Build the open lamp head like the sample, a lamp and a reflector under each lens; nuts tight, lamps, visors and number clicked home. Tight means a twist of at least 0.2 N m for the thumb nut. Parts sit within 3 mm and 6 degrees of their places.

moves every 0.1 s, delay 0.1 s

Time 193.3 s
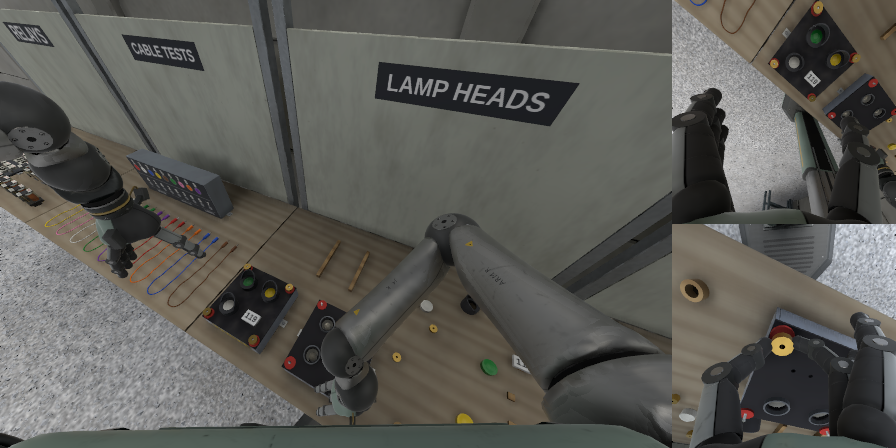C547 R510685267500600500402500520020t500478644i523578645m500516646r477583644e557588315 L405608321500600500598500519126t500576645i523426647m500426647r477426647e367524260

R500499499500552501500
R500499498500532501500
R500500498500513500500
hold
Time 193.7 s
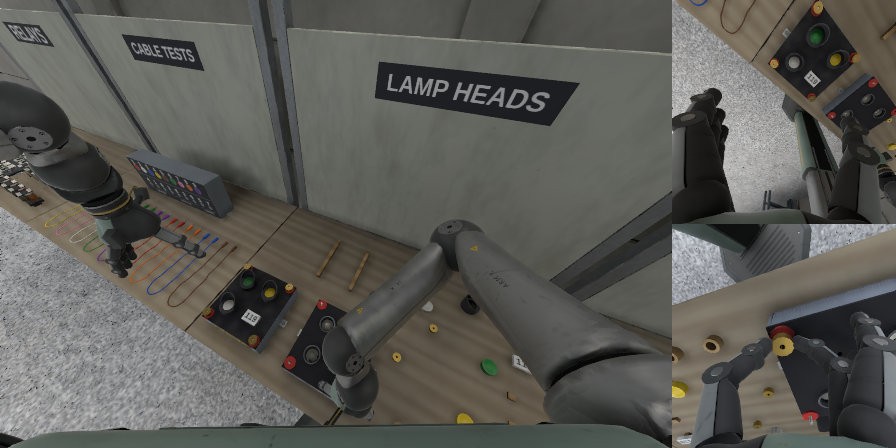C547 R509685267499600500424500565020t500479644i523578645m500516646r477583644e559591314 L405608321500600500598500519126t500576645i523426647m500426647r477426647e367524259

hold
R500500498500498500500t500510497m500487495r500505497
R501500498500495500500t500504499m500495499r500502499
R501500498500490500500t500499500m500501500r500500501
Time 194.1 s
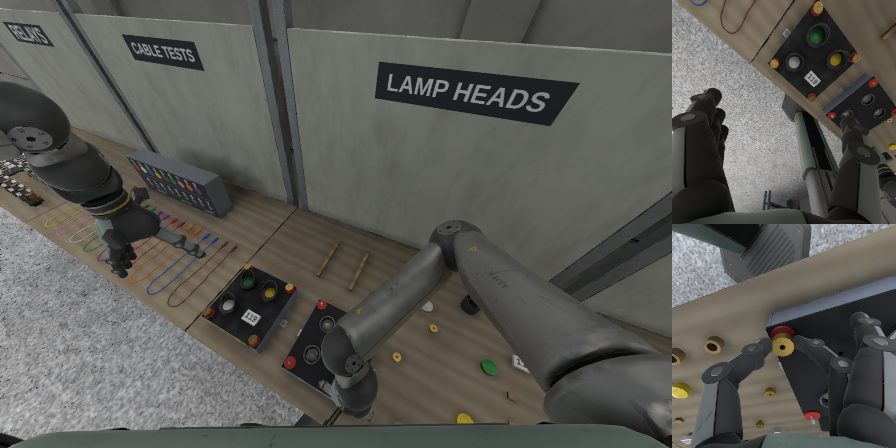C547 R509685267500600500423500564020t500479644i523578645m500516646r477584643e559591314 L405608321500600500598500519126t500576645i523426647m500426647r477426647e367524259

R501500498500483500500r500499501
R501500499500468500500t500499500e497492503
R502500499500454500500t500499500m500500499r500498501
R502500500500447501500t500496500i500505498m500504500r500503498
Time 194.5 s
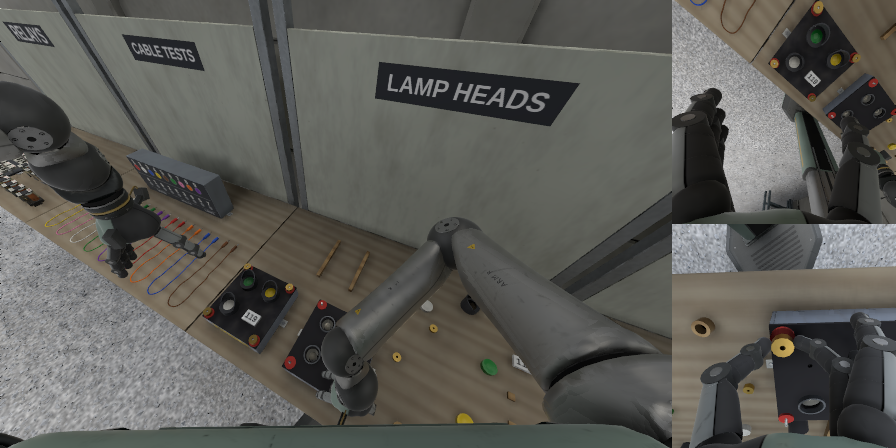C547 R510685267500600500402500522024t500477645i523578645m500518647r477583644e558588315 L405608321500600500598500519126t500576645i523426647m500426647r477426647e367524260

R501500500500447501500t500496500m500505500e493488503
R501499500500446500500
R501499498500446500500t500499500i500510494m500503500r500509494
R501499498500445500500i500512493r500512492e490487503
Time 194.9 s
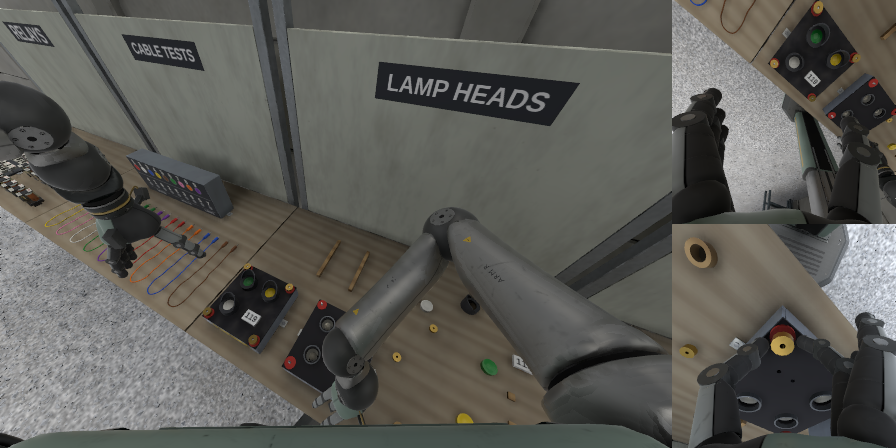C547 R510685267500600500411500454032t500473645i523582644m500522647r477586642e555584316 L405608321500600500598500519126t500576645i523426647m500426647r477426647e367524260

R502500499500446500500t500501500i500512492r500511492
R501500499500446500500i500510492r500509493
R501500499500447500500i500508493r500507494e489487502
R502499500500446500500i500510492
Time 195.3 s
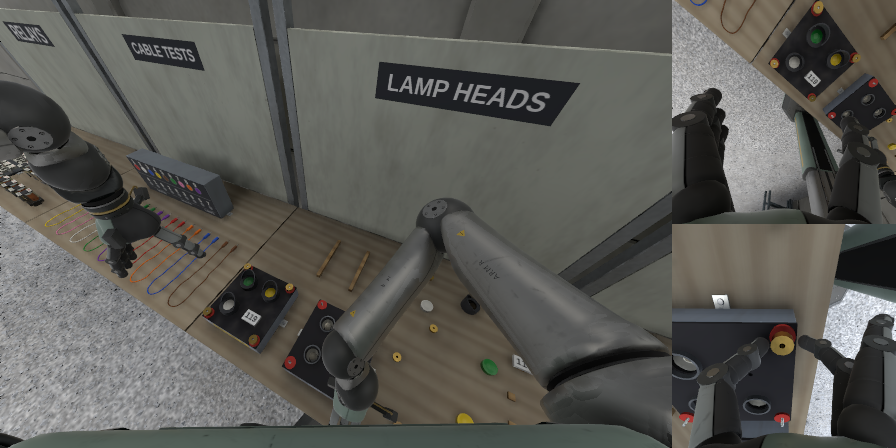C547 R510685267500600500472500404032t500474645i523594637m500524647r477599633e551580317 L406608321500600500598500519126t500576645i523426647m500426647r477426647e367524260

R501499500500446501500
R500500499500447501500r500502498e497494501
R501500499500446500500e499499500
R502499499500446500500
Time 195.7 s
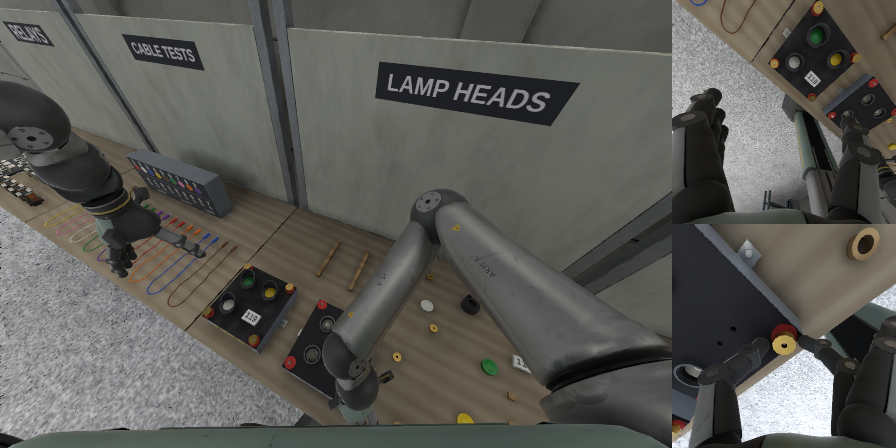C547 R510685267500600500559500419032t500474645i523601630m500524647r477600631e547575318 L406607321500600500598500519126t500576645i523426647m500426647r477426647e367524260

R501499499500447501500r500503497e503501499
R501500499500446500500
R501500499500446500500e498498500
R501499499500447501500e504501500
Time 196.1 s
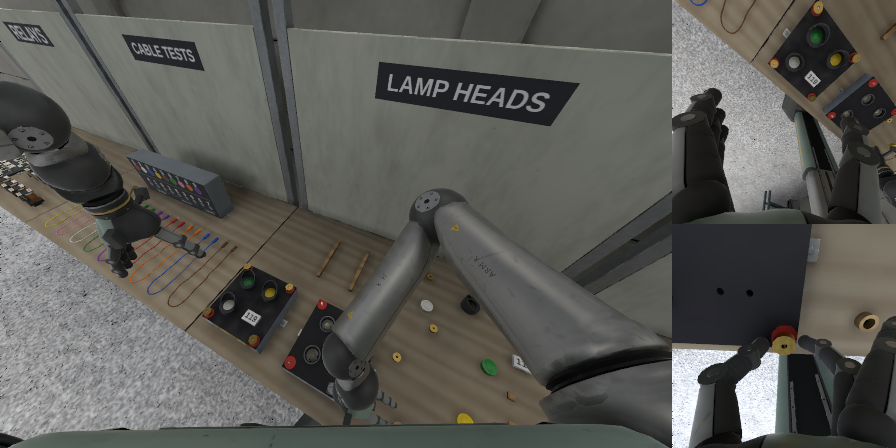C547 R510685267500600500597500477032t500474645i523602630m500524647r477600631e547575318 L405608321500600500598500519126t500576645i523426647m500426647r477426647e367524260

R501499498500447501500
R501500499500446500500e501501500
R501500499500446500500e503504499
R501500499500446500500
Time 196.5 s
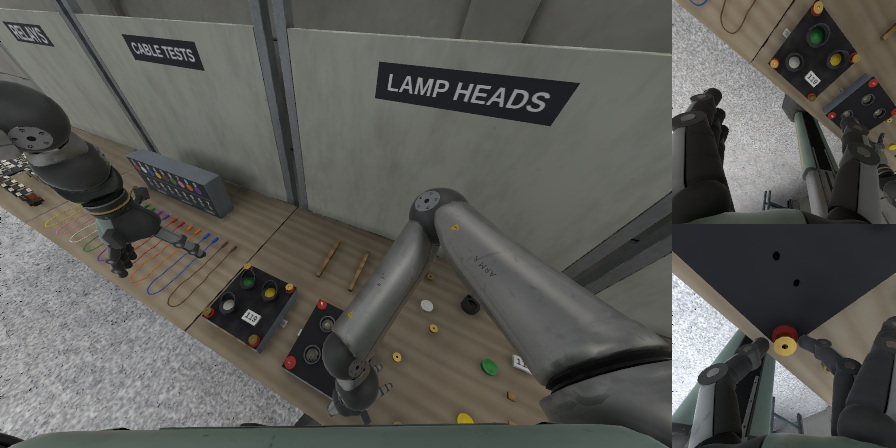C547 R510685267500600500584500554032t500474645i523602630m500524647r477600631e547574318 L406608321500600500598500519126t500576645i523426647m500426647r477426647e367524260

R501499499500446501500e503500500
R501499499500446501500
R501500499500446500500
R501500500501446500500
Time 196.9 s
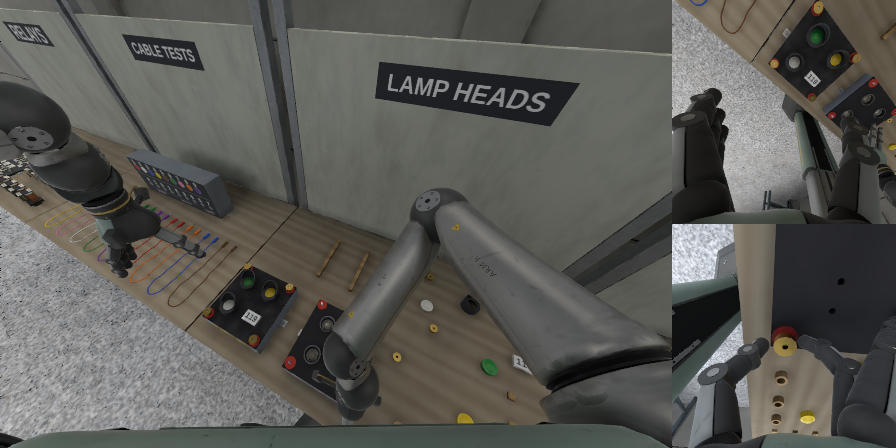C547 R510685267500600500508500600032t500474645i523602630m500524647r477600631e545573318 L405608321500600500598500519126t500576645i523426647m500426647r477426647e367524260

R501499499500451500500
R502499499500468500500
hold
hold
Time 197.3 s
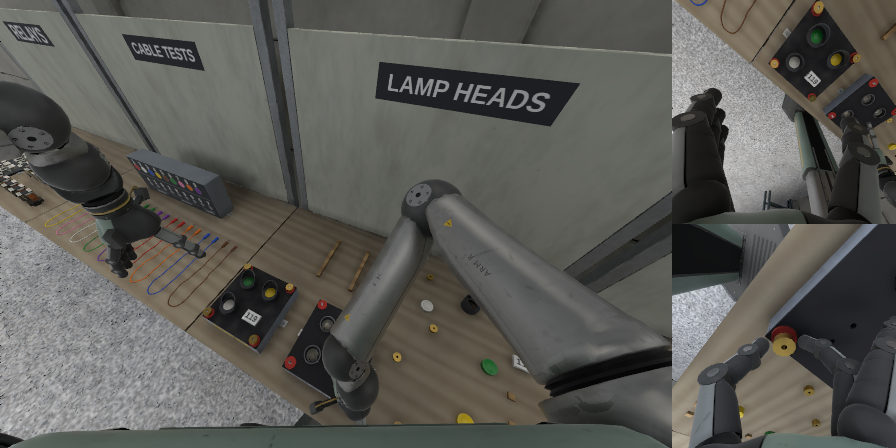C547 R510685267500600500462500592032t500474645i523602630m500524647r477600631e542570318 L406608321500600500598500519126t500576645i523426647m500426647r477426647e368524260

R501500499500500500500
hold
Rt500501500i500501499m500498500r500502498
R501499499500502500500t500504500m500495500
R501499499500504500500
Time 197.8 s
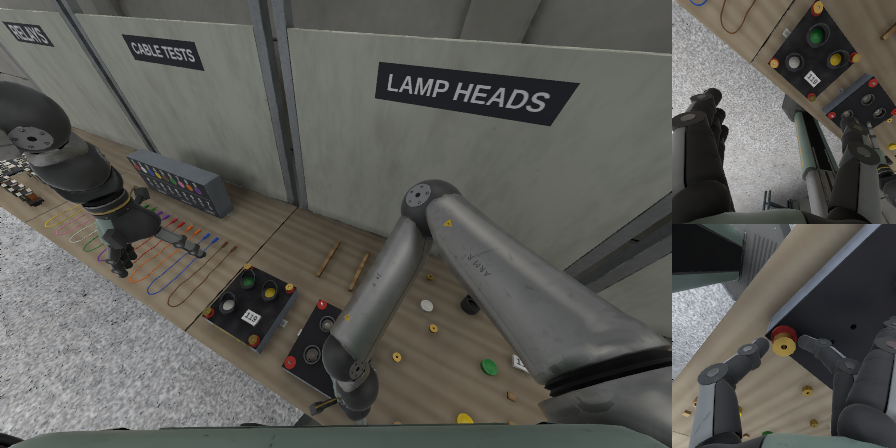C547 R510685267500600500462500592031t500474645i523602630m500523647r477600631e542570318 L406608321500600500598500519126t500576645i523426647m500426647r477426647e367524260

R501499499500506500500t500504500m500495500
R501500499500509500500t500504500m500495500
R501500499500517500500t500504500m500499500
R501500499500525500500t500499500m500498499
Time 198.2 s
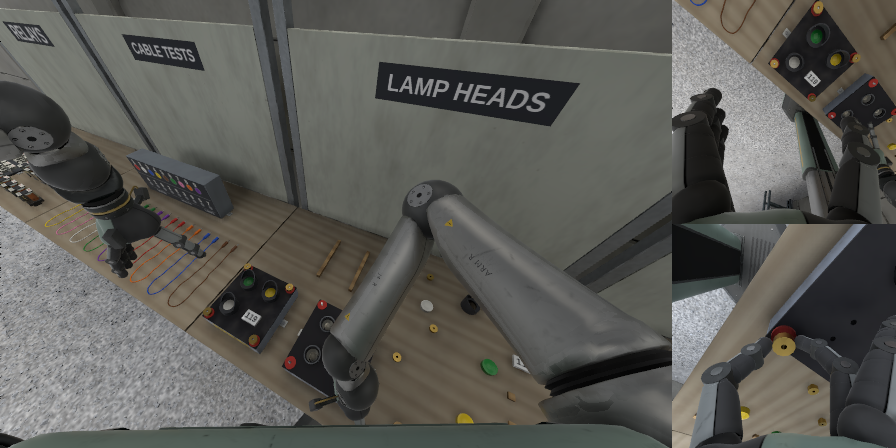C547 R510685267500600500470500596023t500478645i523601631m500519647r477600632e543570318 L406608321500600500598500519126t500576645i523426647m500426647r477426647e367524260

R501500499500537501500t500504499i500500499m500491497r500502498
R501500499501547500500t500509497i500497502m500483494r500499501
R501499498500552500500t500513496i500494505m500479492r500496503
R500499498500553500500i500494505r500494505
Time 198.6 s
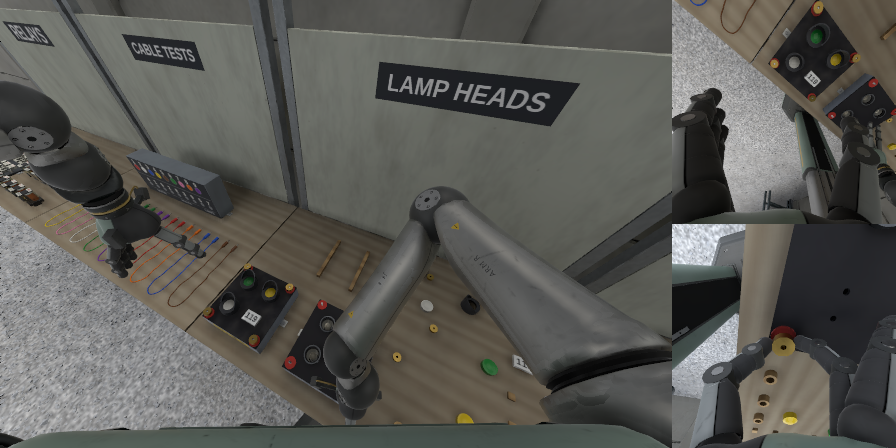C547 R510685267500600500532500595020t500480645i523597634m500518646r477598633e548576318 L406608321500600500598500519126t500576645i523426647m500426647r477426647e367524260

R500499498500553500500t500512496i500496503m500480492r500493505
R500499498500552500500i500496502r500493505
R500499498500553500500i500497502
R500499498500552500500i500496502r500495503
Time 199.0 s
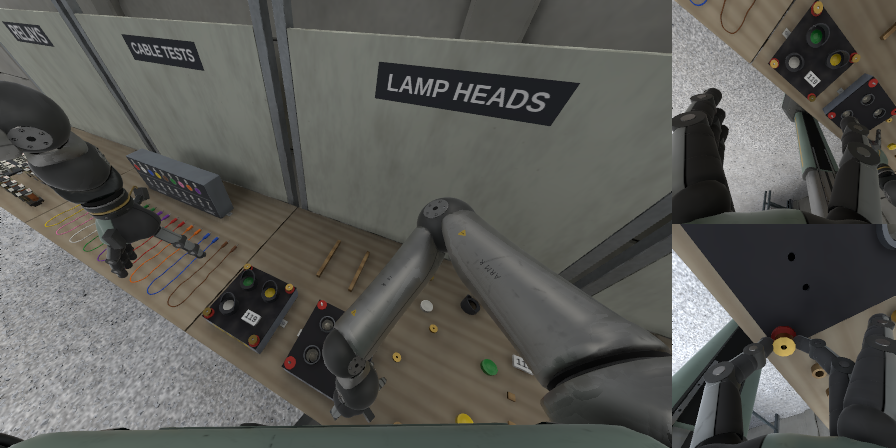C547 R510685267500600500586500552020t500480645i523591639m500518647r477592638e552580317 L405608321500600500598500519126t500576645i523426647m500426647r477426647e367524259

R500499498501553500500i500494503
R499499498501554500500i500495503r500496502
R499499498500553500500i500494503r500496502
R499499498500553501500i500495503r500496502
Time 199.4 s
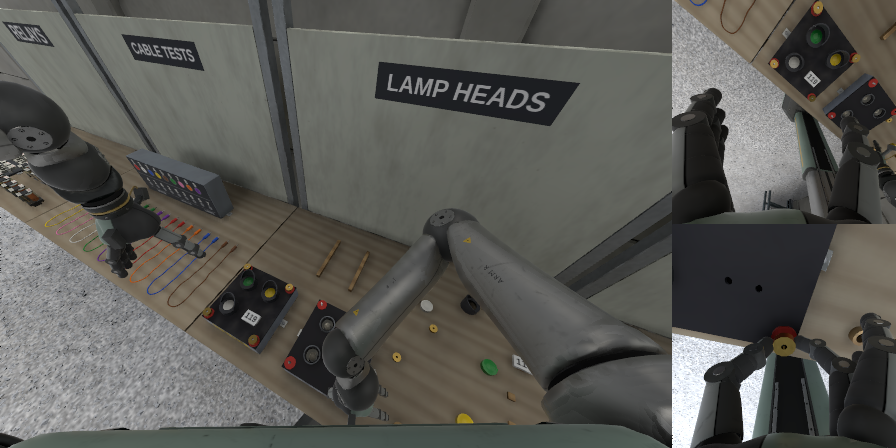C547 R510685267500600500597500475020t500481645i523585642m500518647r477586641e556586316 L405608321500600500598500519126t500576645i523426647m500426647r477426647e367524259

R499499498500554501500i500496502r500496502e505505498
R499499498500552500500e497495502
R499499498500552500500i500498501r500496502
R499499498500552500500e504504499
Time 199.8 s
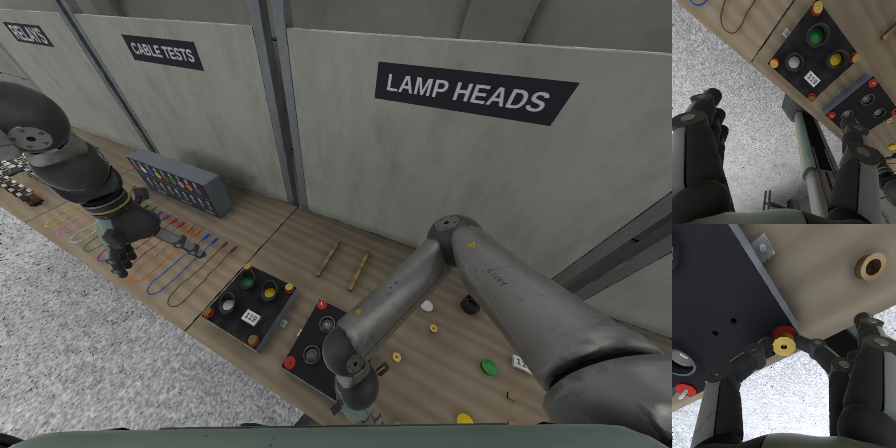C547 R510686267500600500550500413020t500480645i523581644m500518647r477582643e557588315 L405608321500600500598500519126t500576645i523426647m500426647r477426647e367524259

R499499498500553500500e498496502
R499499498500552500500e497495502
R499499499500553500500
R499499499500553501500e502500499
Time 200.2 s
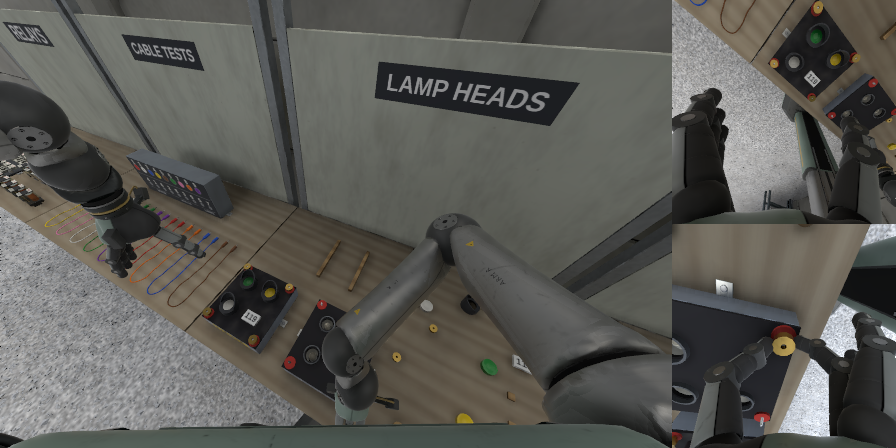C547 R510686267500600500474500403020t500480645i523579645m500517647r477579645e557588315 L405608321500600500598500519126t500576645i523426647m500426647r477426647e367524260

R500499499501553501500e498495502
R499499499500552500500
R499499499500552500500e499499500
R500499499500553500500e497494502
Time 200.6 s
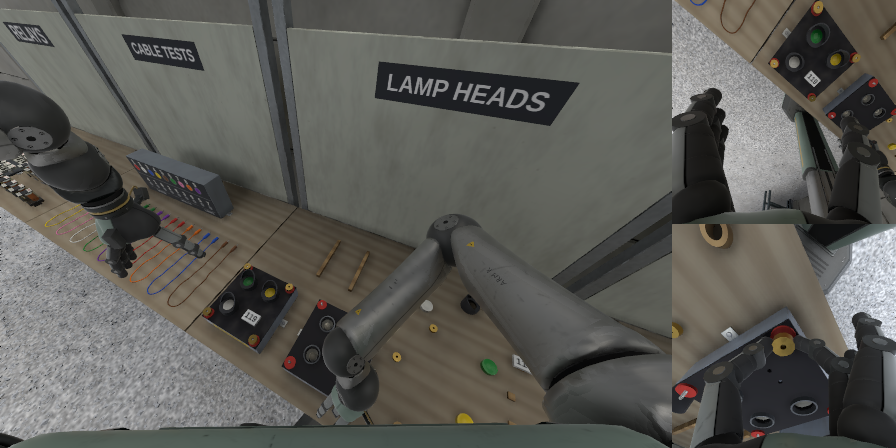C547 R510685267500600500413500451020t500480645i523579645m500517646r477579645e558588315 L405607321500600500598500519126t500576645i523426647m500426647r477426647e367524260

R500499499500553500500
R500499499500552500500
R500499499500552500500e505505498
R501499499500549500500e498494502
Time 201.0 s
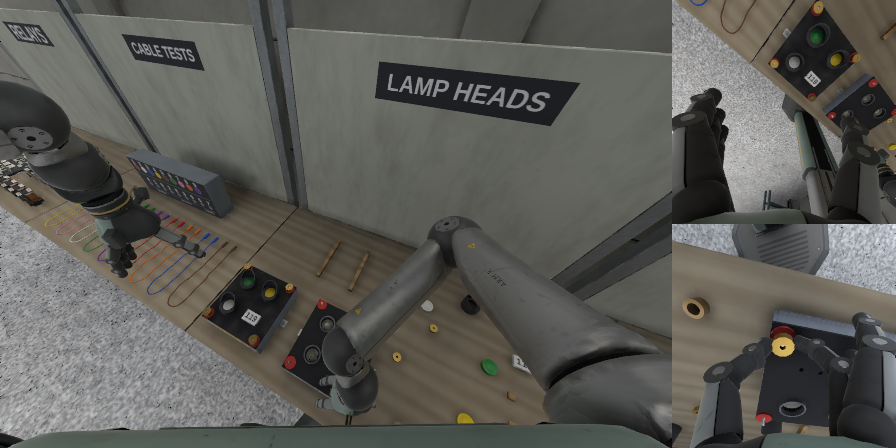C547 R510685267500600500404500528020t500479645i523579645m500517646r477579645e559589315 L405608321500600500598500519126t500576645i523426647m500426647r477426647e367524260

R501499499500531500500
R500499498500511500500
hold
hold
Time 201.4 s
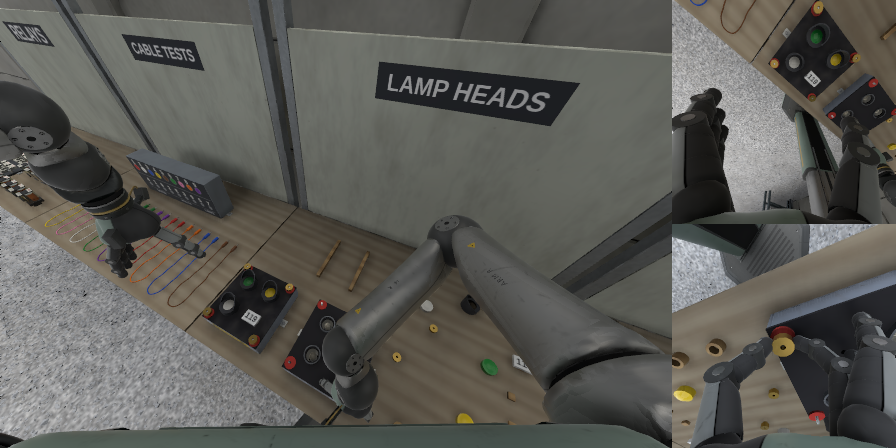C547 R510686267500600500427500568020t500479645i523579645m500517646r477579645e558588315 L405608321500600500598500519126t500576645i523426647m500426647r477426647e367524260

R501499498500498500500t500510496m500486495r500499500
R501499498500496500500t500503499m500495499
R501499498500491500500t500499500m500500499r500501500
R501499499500484501500m500500499r500501500e497493501
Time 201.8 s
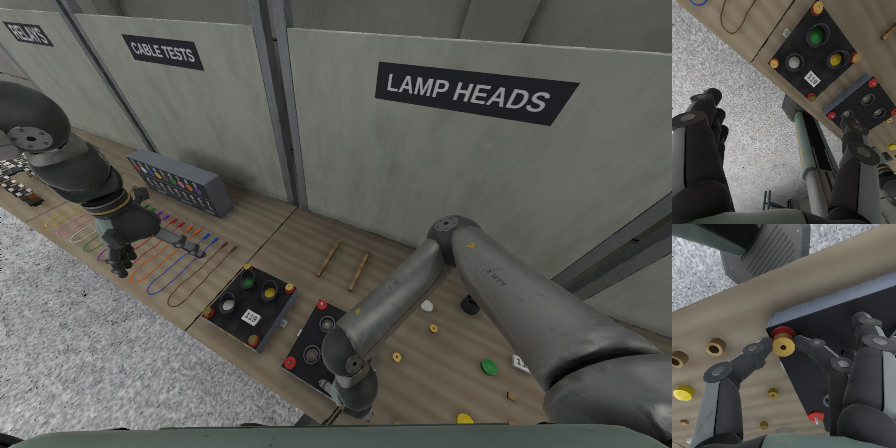C547 R510685267500600500424500565021t500479645i523579645m500518647r477578645e558588315 L405608321500600500598500519126t500576645i523426647m500426647r477426647e367524259

R501499499500468501500t500499500m500500499
R501499499501454500500t500499500m500501500
R501499499501447500500t500497500m500503500
R501499500500445500500t500495500i500508496m500505500r500507496e491486503
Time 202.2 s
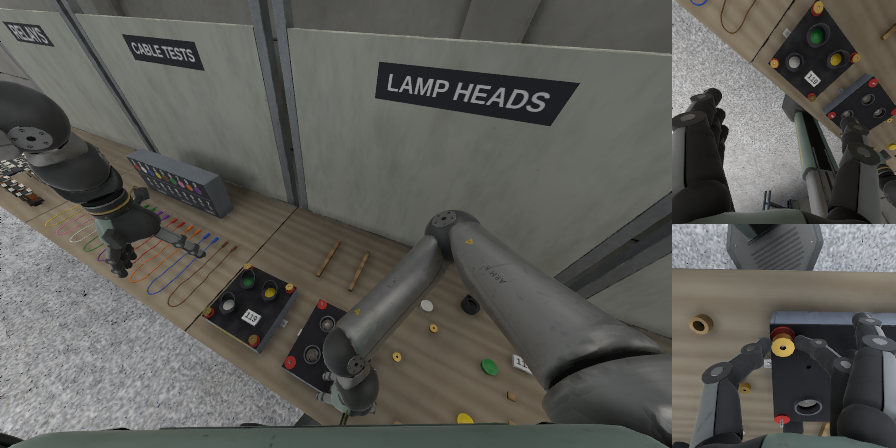C547 R510685267500600500401499517024t500477645i523579645m500519646r477579645e555584316 L405608321500600500598500519126t500576645i523426647m500426647r477426647e367524260

R501500500500446500500i500514492r500513492
R502500500500446500500i500514492r500517489
R501500499500446500500t500501500i500511492r500513491e489487502
R501499499500446500500i500508494r500511492
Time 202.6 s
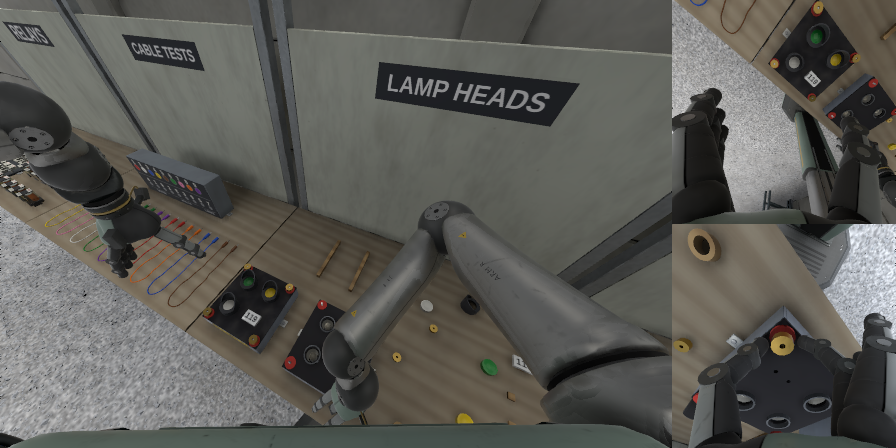C547 R510685267500600500420500440033t500473645i523593637m500523646r477593637e550579317 L405608321500600500598500519126t500576645i523426647m500426647r477426647e367524260

R501499499500445500500r500507494
R502499499500447500500i500505496r500505496
R501500499500446500500i500504496e498496501
R501500499500446500500i500504496
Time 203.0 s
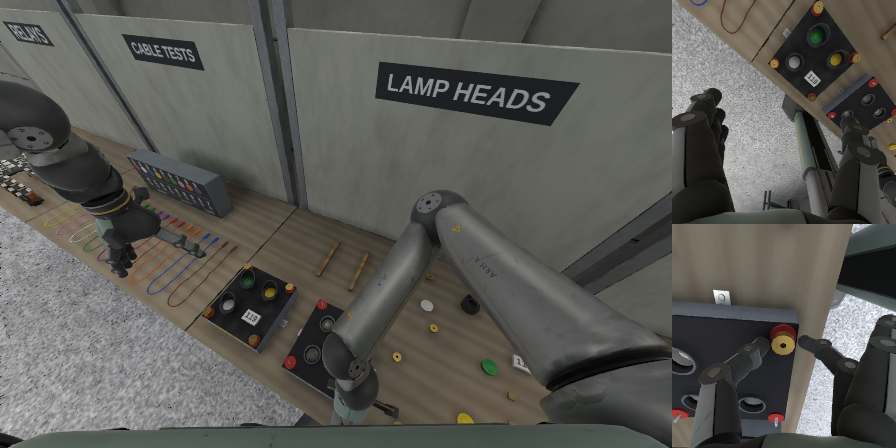C547 R510685267500600500490500401032t500474645i523598633m500524646r477602630e547575318 L406608321500600500598500519126t500576645i523426647m500426647r477426647e367524260

R501500499500446501500e499498499
R501499499500446501500e504501500
R501499499500445500500
R501499499500446500500e501500500
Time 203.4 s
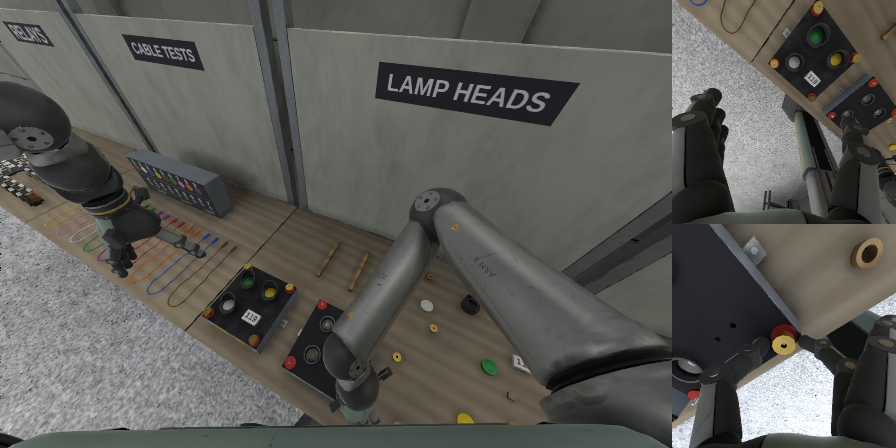C547 R510685267499600500557500418032t500475645i523598634m500524646r477602629e547575318 L406608321500600500598500519126t500576645i523426647m500426647r477426647e367524260

R501500499500446500500e504503500
R501500499500447500500
R501500499500445500500e501501500
R501499499500445501500
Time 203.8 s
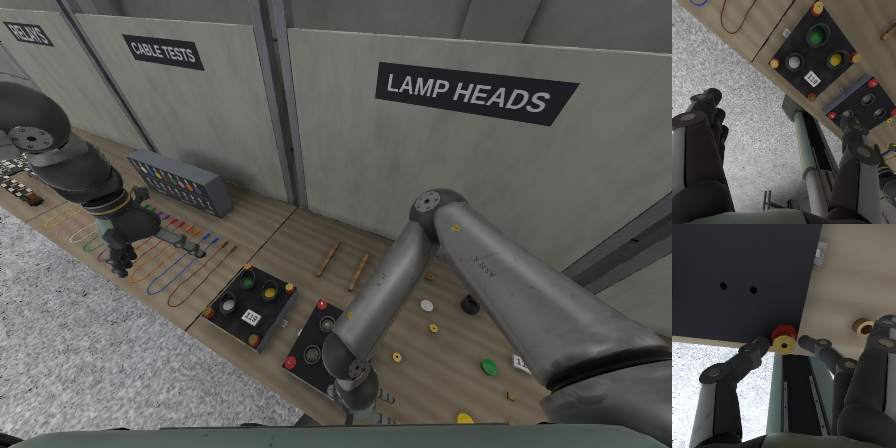C547 R510685267500600500599500485032t500475645i523598634m500524646r477602629e546574318 L405608321500600500598500519126t500576645i523426647m500426647r477426647e367524260

R501499499500446501500e504501500
R501500499500446500500e503503500
R501500499500445500500
R501499499500445500500e502500501
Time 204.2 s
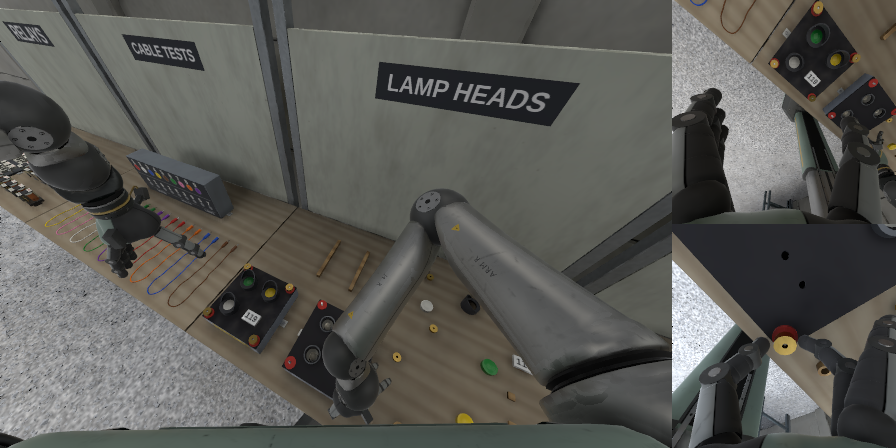C547 R510685267500600500572500569032t500475645i523598634m500524646r477602629e546574318 L406608321500600500598500519126t500576645i523426647m500426647r477426647e367524260

R501499499500446500500
R501500499500445501500
R501500499500446501500
R501499499500449500500
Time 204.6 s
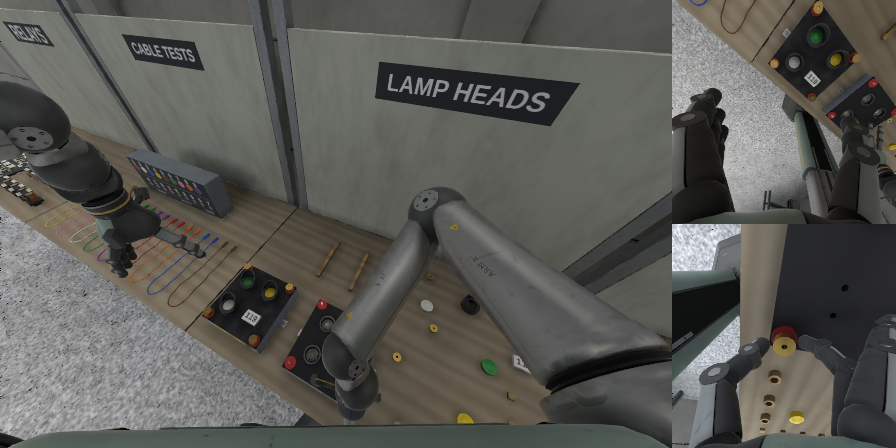C547 R510685267500600500509500600032t500475645i523598634m500524646r477602629e546573318 L406608321500600500598500519126t500576645i523426647m500426647r477426647e367524260

R501499499500469500500
R501499499500488500500
hold
hold
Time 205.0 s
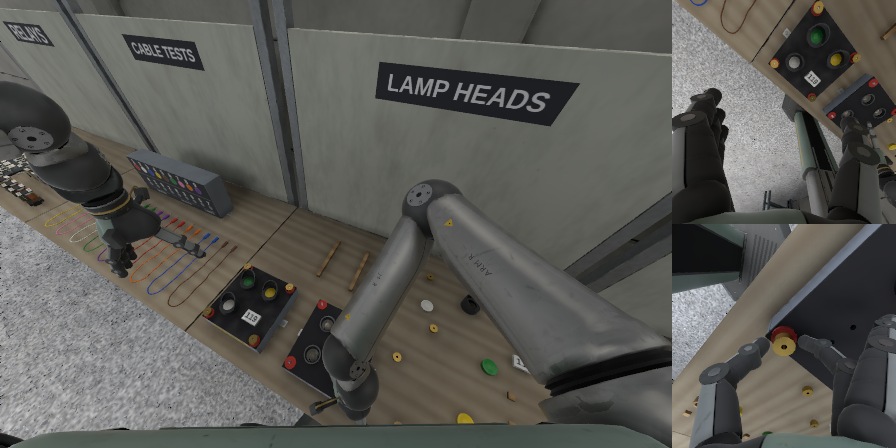C547 R510685267500600500461500592032t500475645i523598634m500524646r477602629e543570318 L406608321500600500598500519126t500576645i523426647m500426647r477426647e367524260

R501500499500502500500t500502500i500505496m500499500
R501500499500504500500t500506500m500495500
R501500499500506500500
R500499499500509500500t500506500m500495500
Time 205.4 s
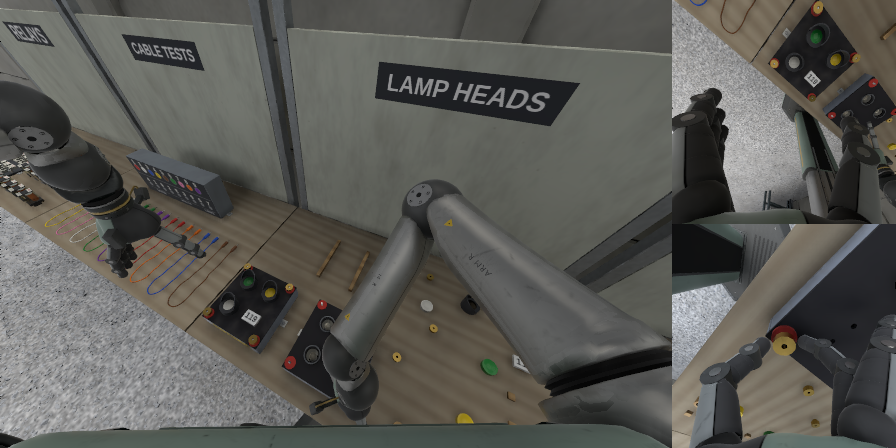C547 R510685267500600500463500593029t500476645i523600632m500523646r477602629e543570318 L406608321500600500598500519126t500576645i523426647m500426647r477426647e367524260

R500499499500517500500t500506500m500495500
R501500499501526500500t500503499m500496499
R501500499501538500500t500508497i500499501m500489496r500498502
R501500499500547500500t500512494i500495504m500482492r500494505
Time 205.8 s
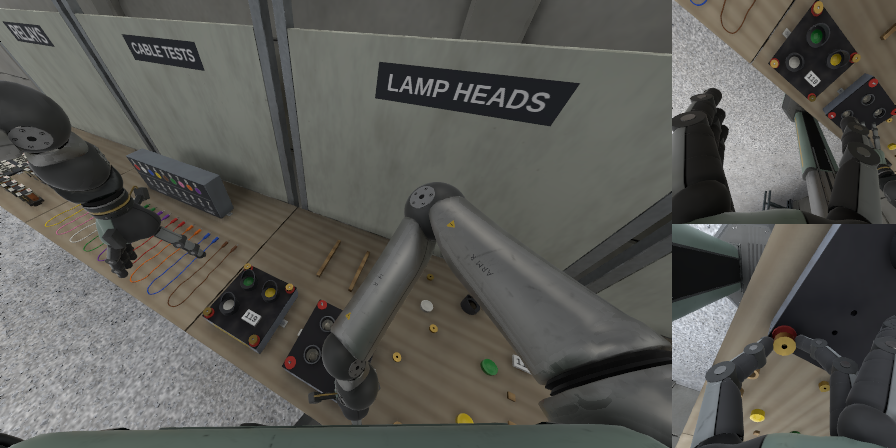C547 R510685267500600500488500599022t500480646i523601630m500520647r477602629e544572318 L406608321500600500598500519126t500576645i523426647m500426647r477426647e367524260

R501500499500552501500t500513495i500492506m500481492r500494505
R501499499500553500500t500513495i500493506m500480492r500493505
R501499499500552500500i500494505r500494505
R500499498500553500500i500493504r500493505
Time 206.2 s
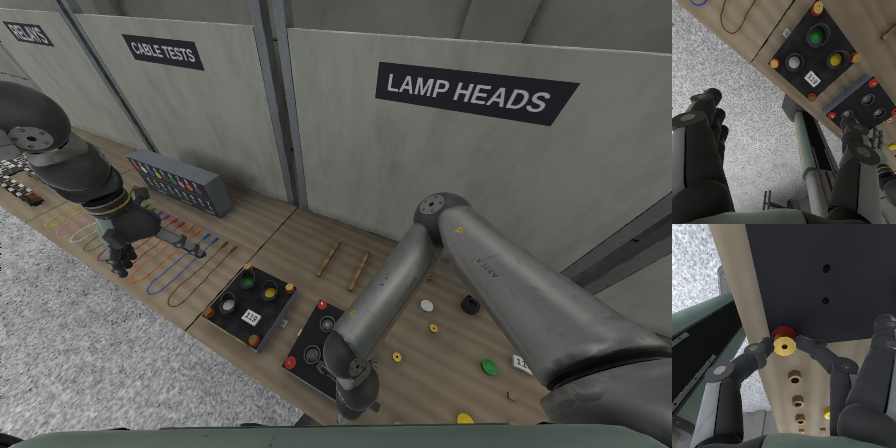C547 R510685267500600500558500581020t500481645i523595636m500518646r477596634e550577318 L406608321500600500598500519126t500576645i523426647m500426647r477426647e367524260

R500499498501553500500r500493504
R500499498500554500500
R500499498500552500500i500502499r500494504
R500499498500552500500r500493504
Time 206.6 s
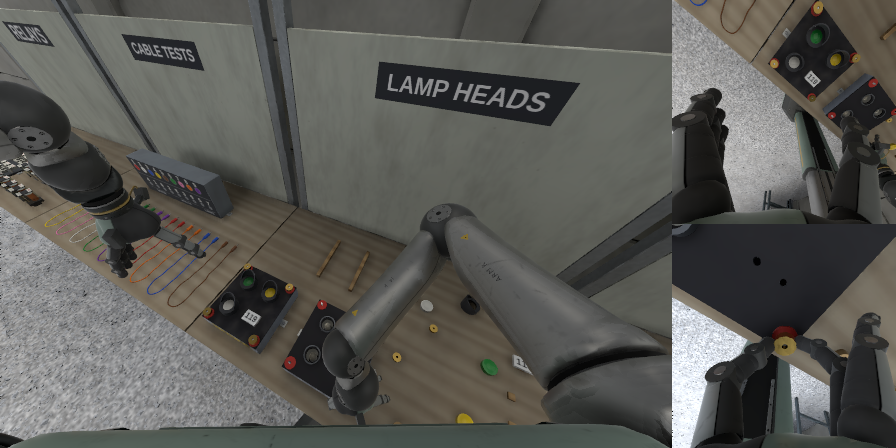C547 R510685267500600500600500505020t500481645i523584643m500519646r477587640e555584316 L405608321500600500598500519126t500576645i523426647m500426647r477426647e367524259

R500499498500553500500
R500499498500553500500
R500499498500554500500r500497501e504504499
R500499498500553500500e496494502
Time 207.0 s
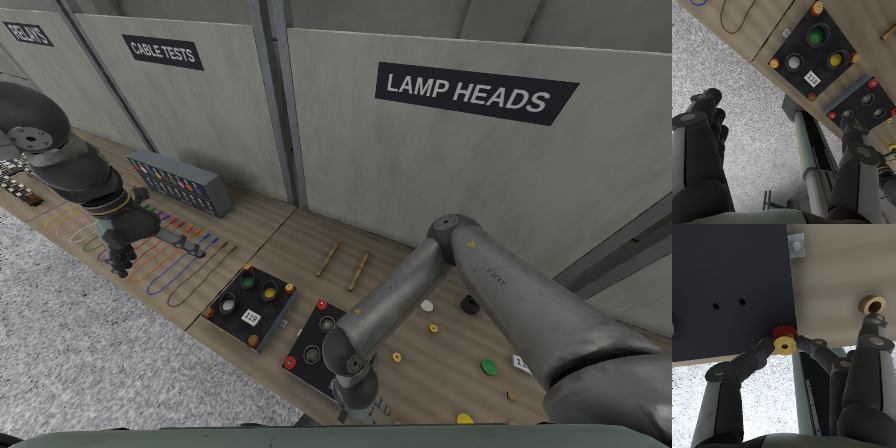C547 R510685267500600500580500440020t500481645i523588640m500519646r477581644e558588315 L405608321500600500598500519126t500576645i523426647m500426647r477426647e367524259

R500499497500552500500r500497501
R499499497500553500500
R499499498500553500500e499497501
R500499498500552501500e497492502
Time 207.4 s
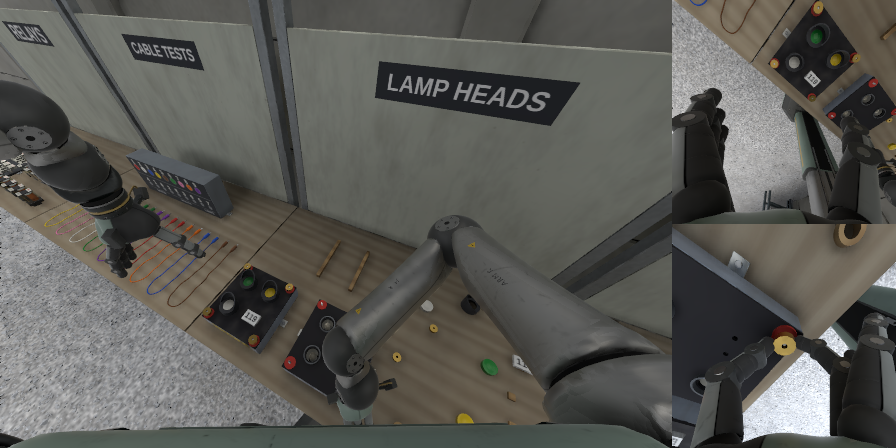C547 R510685267500600500513500401019t500481645i523589640m500518646r477578645e559589315 L405607321500600500598500519126t500576645i523426647m500426647r477426647e367524259

R499499498500553500500
R499498498500554500500e500500500
R499499498500553500500e497496501
R499499498500552500500
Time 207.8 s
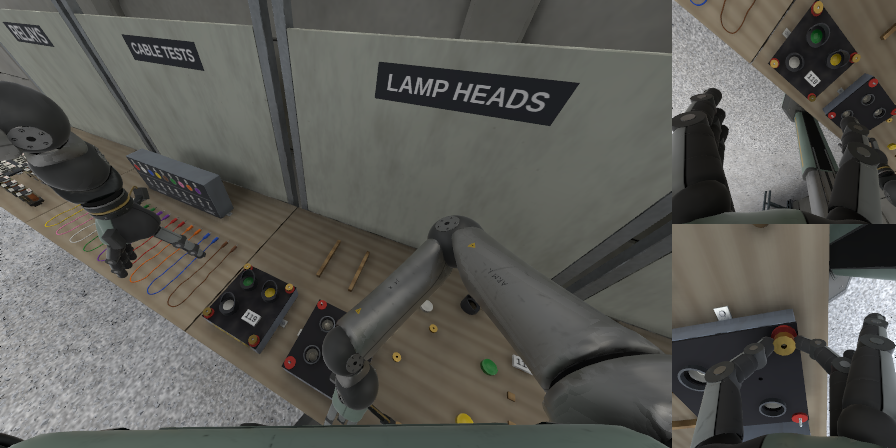C547 R510685267500600500439500421019t500481645i523589640m500518646r477578645e558588315 L405608321500600500598500519126t500576645i523426647m500426647r477426647e367524260

R499498498500552500500e500499500
R499499499501553501500e497495502
R499499499501552501500
R499498499500554500500
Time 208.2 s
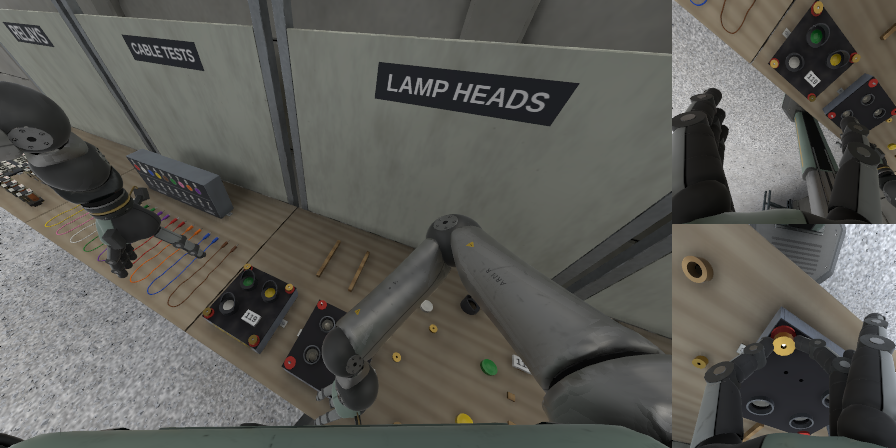C547 R510686267500600500401500488019t500480645i523589640m500518646r477578645e557588315 L405608321500600500598500519126t500576645i523426647m500426647r477426647e367524260

R499499499500553500500e505505499
R500499499500550500500e497494502
R500498499500531501500
hold
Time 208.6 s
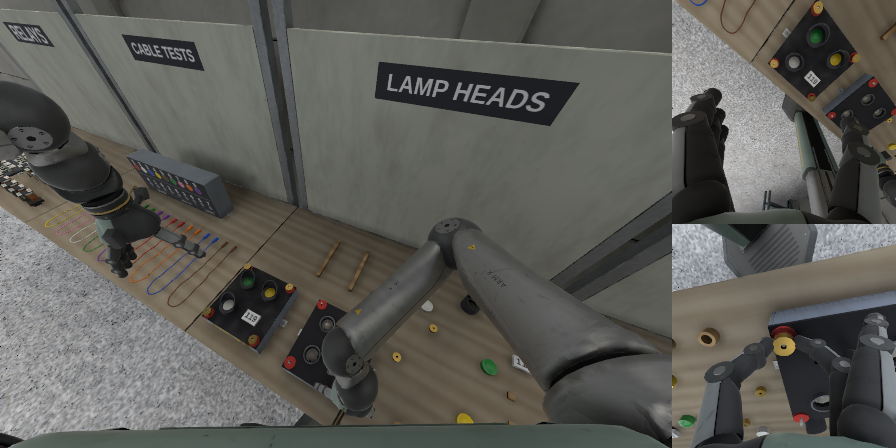C547 R510686267500600500421500561020t500480645i523589640m500518646r477578645e558589315 L405608321500600500598500519126t500576645i523426647m500426647r477426647e367524260

hold
R500499499500500500500
hold
Rt500511497m500486495
R500499499500498500500t500504499m500495499
